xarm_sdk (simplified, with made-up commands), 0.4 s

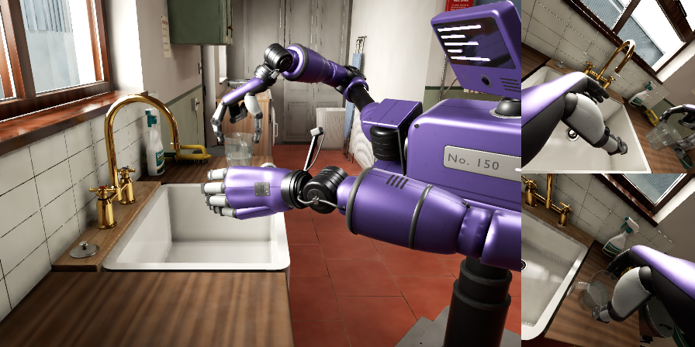R 348 -848 1060, 1 2 -100, 61 -79 -1, 109, tips 26 14 218, 42 149 219, 11 149 219, -18 75 98, -39 73 89. L 627 -523 1030, -54 -79 -29, -82 57 0, 150, tips 26 7 218, 37 -169 220, 7 -170 219, -22 -171 213, -48 -171 185. Camera 1335 261 1383, -67 -67 -31, -71 71 0
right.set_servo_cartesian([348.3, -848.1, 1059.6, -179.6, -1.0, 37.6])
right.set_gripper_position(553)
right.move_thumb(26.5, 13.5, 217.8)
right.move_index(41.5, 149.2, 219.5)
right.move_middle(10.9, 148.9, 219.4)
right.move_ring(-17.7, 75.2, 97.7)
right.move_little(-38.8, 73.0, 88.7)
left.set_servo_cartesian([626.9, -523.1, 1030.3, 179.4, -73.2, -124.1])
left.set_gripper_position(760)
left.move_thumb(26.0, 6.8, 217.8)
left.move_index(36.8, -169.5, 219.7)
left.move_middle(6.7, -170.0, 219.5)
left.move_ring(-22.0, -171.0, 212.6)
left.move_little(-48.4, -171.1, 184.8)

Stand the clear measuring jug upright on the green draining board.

right.set_servo_cartesian([344.4, -853.4, 1040.5, -179.9, 0.0, 37.2])
right.set_gripper_position(480)
right.move_thumb(27.3, 36.8, 216.7)
right.move_index(40.5, 137.0, 219.3)
right.move_middle(10.8, 136.7, 217.9)
right.move_ring(-18.1, 75.8, 97.2)
right.move_little(-37.7, 72.4, 89.3)
left.set_servo_cartesian([626.9, -523.1, 1030.5, 179.5, -73.2, -124.3])
left.move_thumb(26.1, 6.6, 217.8)
left.move_index(36.7, -169.7, 219.6)
left.move_middle(6.8, -170.2, 219.5)
left.move_ring(-21.9, -171.3, 212.5)
left.move_little(-48.3, -171.1, 184.8)
